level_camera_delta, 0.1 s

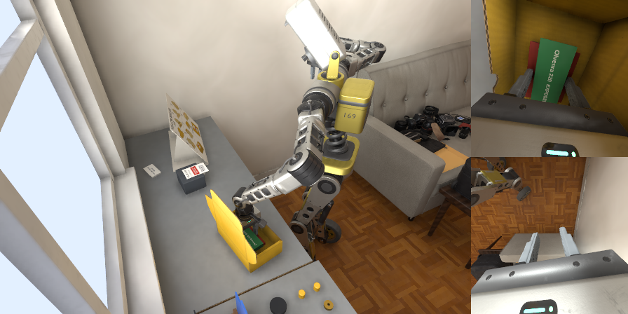R 397 701 1550, 0 100 0, -57 0 82, 40. L -28 964 709, 3 100 -5, -83 0 -55, 65. Base. Camera 1000, -5 62 78, 100 8 0

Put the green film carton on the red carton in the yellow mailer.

R500500500500500500500 L500472500500500500502 B500500500
